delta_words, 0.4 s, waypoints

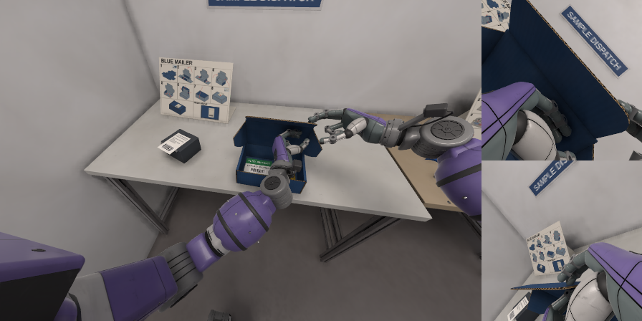R 210 259 354, -94 34 -3, -4 -2 100, 71, tips 15 5 124, 24 89 125, 9 93 125, -10 40 66. L 199 335 413, 84 3 54, 54 8 -84, 19, tips 15 -29 125, 24 -63 125, 7 -63 125, -10 -40 66. Base. Head 12 47. Camera 1382, 0 73 68, 100 0 0

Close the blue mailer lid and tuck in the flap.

R down 44 near 2 tipnear 1 close 4t500500500i500500500m496491500r500500500 L right 1 down 33 away 2 tipaway 0 open 3t501499499i500498500m500495502r500500500 B500500500
